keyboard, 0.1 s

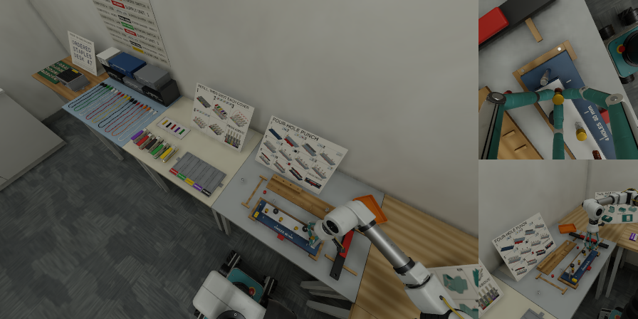R 334 958 175, 0 100 0, -100 0 5, 12, tips 0 -13 198, 11 7 199, -10 6 199. Base. Camera 1044, 0 85 53, 100 1 0

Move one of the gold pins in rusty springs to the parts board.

> r4 x12 index 1 0 1 middle -1 1 1
